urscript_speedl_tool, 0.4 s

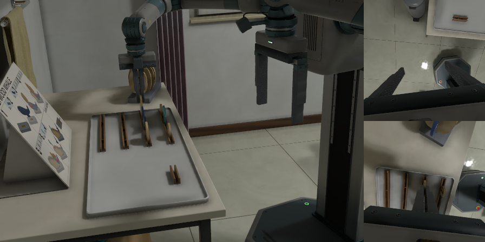R -178 540 1624, 0 100 -1, 99 0 16, 5. L 199 368 995, 0 100 0, -39 0 92, 128. Base. Camera 1353, -2 36 93, 100 5 0

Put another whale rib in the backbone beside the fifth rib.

speedl(in_tool([0.003, 0.000, -0.089, -0.01, 0.01, -0.01]), a=5) # right
rq_move(255) # right
speedl(in_tool([0.000, 0.000, 0.000, 0.00, 0.00, 0.00]), a=5) # left
rq_move(0) # left
set_base([0.000, 0.000, 0.000])
